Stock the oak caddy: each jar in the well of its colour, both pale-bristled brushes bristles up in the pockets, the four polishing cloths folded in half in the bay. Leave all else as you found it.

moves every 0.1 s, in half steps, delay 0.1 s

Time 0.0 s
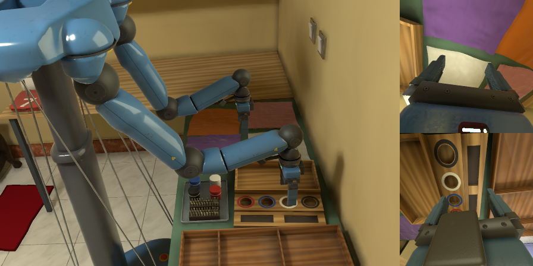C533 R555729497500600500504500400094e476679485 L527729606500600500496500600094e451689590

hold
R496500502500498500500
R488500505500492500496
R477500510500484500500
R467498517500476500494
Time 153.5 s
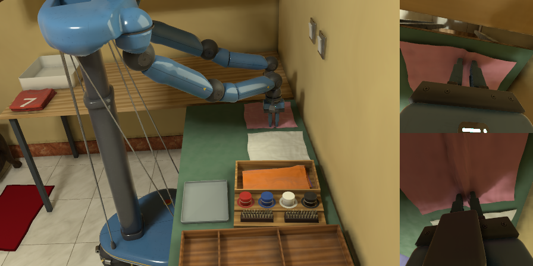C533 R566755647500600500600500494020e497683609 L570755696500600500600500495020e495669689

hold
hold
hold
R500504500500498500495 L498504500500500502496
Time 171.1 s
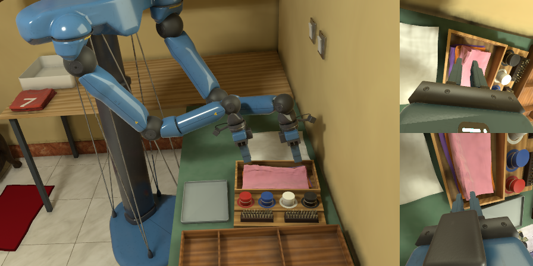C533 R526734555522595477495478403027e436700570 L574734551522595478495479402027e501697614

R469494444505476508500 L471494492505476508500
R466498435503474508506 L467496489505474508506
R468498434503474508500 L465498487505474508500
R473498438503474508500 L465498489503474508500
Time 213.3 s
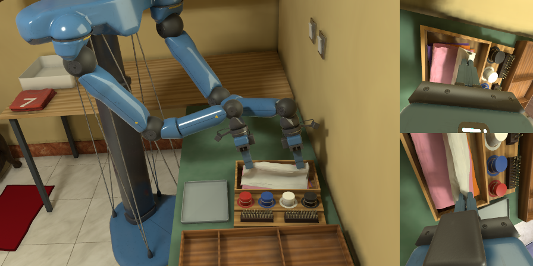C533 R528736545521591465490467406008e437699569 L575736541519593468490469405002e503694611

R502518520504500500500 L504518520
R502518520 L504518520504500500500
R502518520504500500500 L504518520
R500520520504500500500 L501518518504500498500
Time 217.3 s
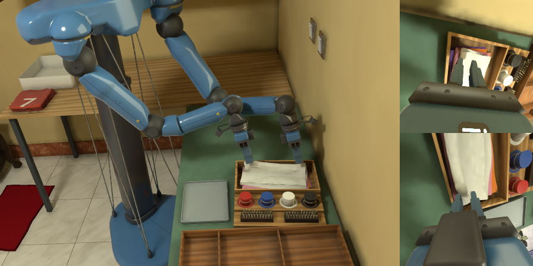C533 R529737558522593471490473404022e437698573 L576737552520594473490475404018e502697616

R500478496 L500480500
R500486498 L500486502
hold
hold
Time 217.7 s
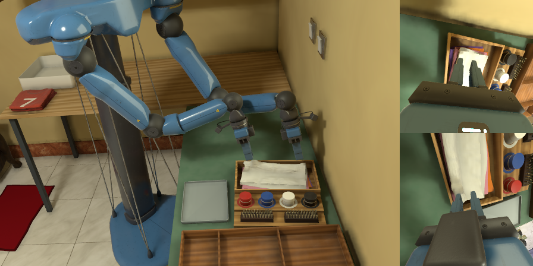C533 R529734557522593471490473404022e438698573 L576734552520594473490475404018e502697616

hold
R500500500500500500478
hold
hold
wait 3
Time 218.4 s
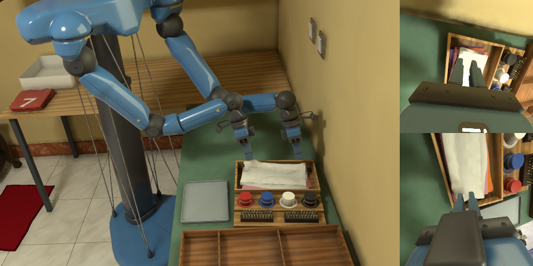C533 R529734557522593471490473404000e438698573 L576734552520594473490475404018e502697616

hold
hold
R500500500502500500500
R500504500
R500510498506500500500
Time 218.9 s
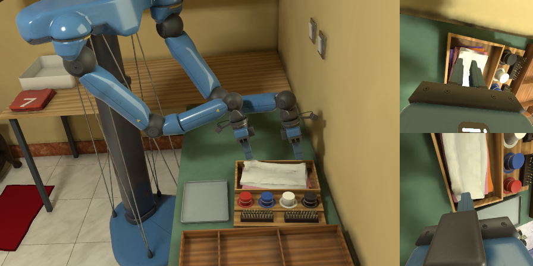C533 R529734557522593472490474404000e438698573 L576734552520594473490475404018e502697616

R500518500510500499500
R500524500510500499500
R500524502512500499500
R500524506512500499500
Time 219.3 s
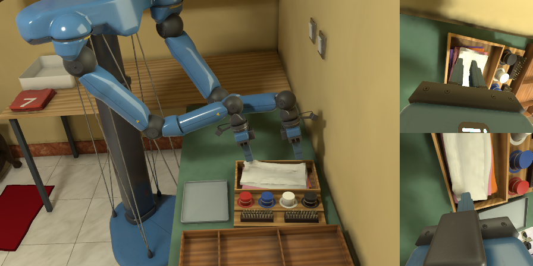C533 R529738557523595478490480403000e437698571 L576734552520594473490475404018e502697616

R501522512512500499500
R501522514512500499500
R501522514510500499500
R501524510506500500500
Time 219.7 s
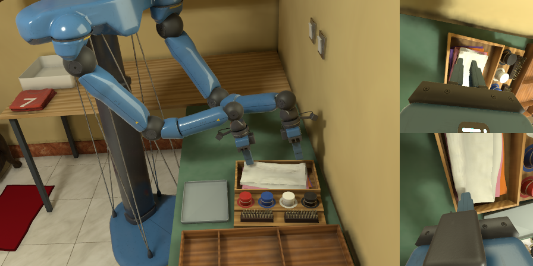C533 R529743560523596487490489401000e437699570 L576734552520594473490475404018e502697616

R499524506504500500500
R500518504
R500512502
R500506502
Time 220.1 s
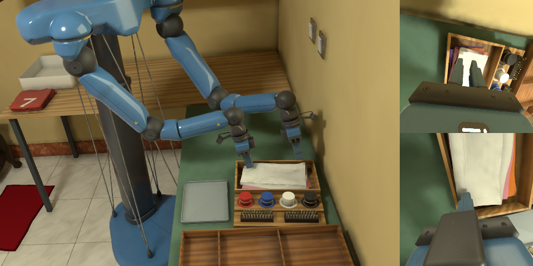C533 R529748561523597489490492401000e436699570 L576734552520594473490475404018e502697616

hold
R500498500
R500492500
R500482500
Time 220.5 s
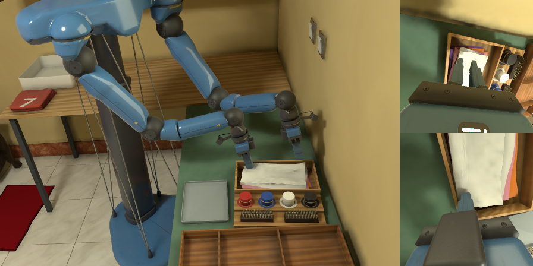C533 R529748561523597489490492401000e436699570 L576734552520594473490475404018e502697616

R500472500
R500466500
R500462498
R500462496498500500500
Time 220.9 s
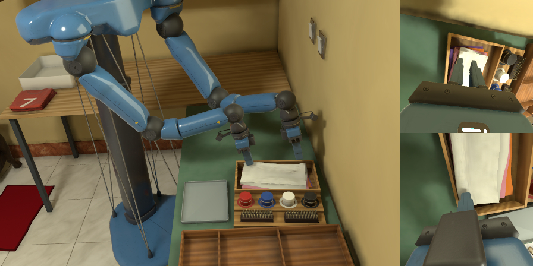C533 R530742561524597489490492401000e437699570 L576734552520594473490475404018e502697616

R500464494496500500500
R500470496496500500500
R498480496
R498488498498500500500
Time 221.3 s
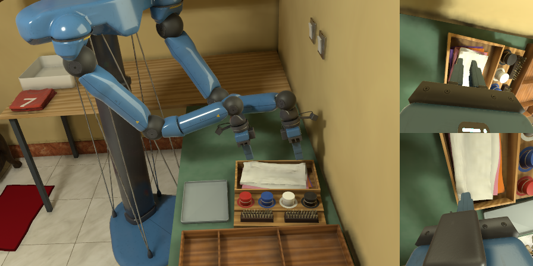C533 R529735560524596487490489401000e438698570 L576734552520594473490475404018e502697616

hold
hold
hold
R498494504498500500510 L497494506500500498503
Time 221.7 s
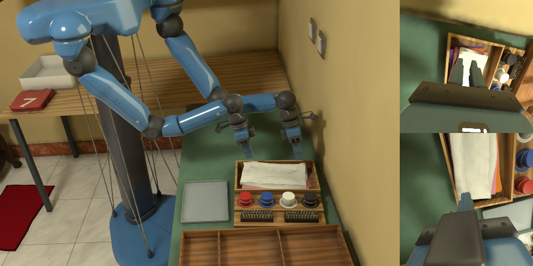C533 R529734560524596487490489401000e438698570 L576734552520594473490475404018e502697616

R495488510498500498514 L493488515498500496511
R488480519496500496500 L488482529496498496500
R482474526494500495525 L485476541494498497520
R478476530496498496500 L482478548494496497500
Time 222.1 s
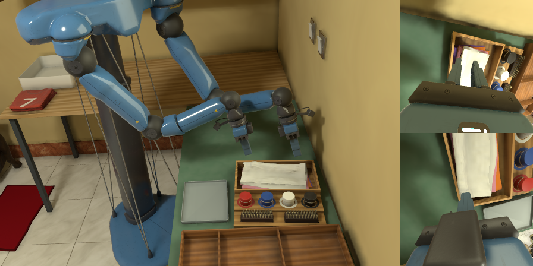C533 R527730563526595484490486402009e436699572 L574730558523593471490472404038e499701620

R478482528496494496527 L482482550496494496509
R480486526498494496500 L480486552496492498500
R480488526498494498511 L480488552496492498509
R480488526498494498500 L480488552496494498500
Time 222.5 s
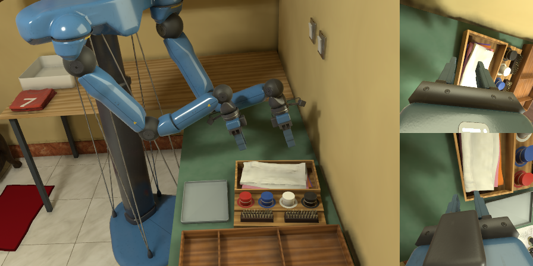C533 R522727569529594483493484402047e432702575 L570727569527591468495469405056e493706627

R480488526498494498511 L480488554496494498509
R480488526498492498500 L478488554496494498500
R480490524498492498511 L478490554496492498509
R482492522498494498500 L478492554498492500500
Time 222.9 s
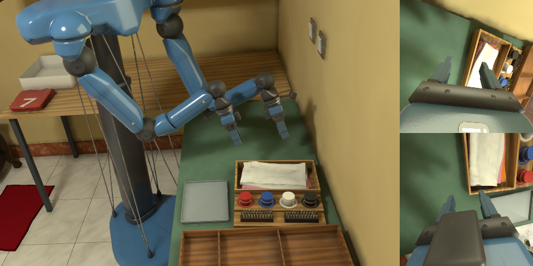C533 R518724575532593483499482402069e428704577 L565724581530589467499465406074e486710634

R482492522498494496511 L478492554498494498509
R482494522498494496500 L479492556496494498500
R482494520498494498510 L477494556496492498508
R481496518498494498500 L476496554496492498500
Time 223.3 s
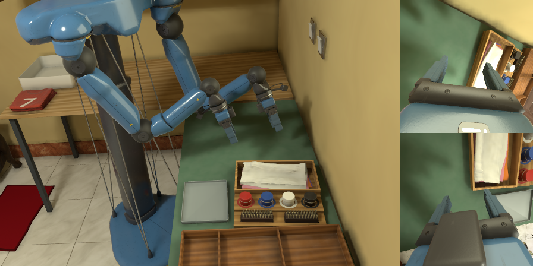C533 R514723580535592483503480402090e424706579 L559722595533588466504462407091e479713641

R481498516498494498504 L478498550496494498503
R487498511498496498500 L485498539498496500500
R493500507 L490498525500498500500
R498500502500498500500 L495500510500498500500
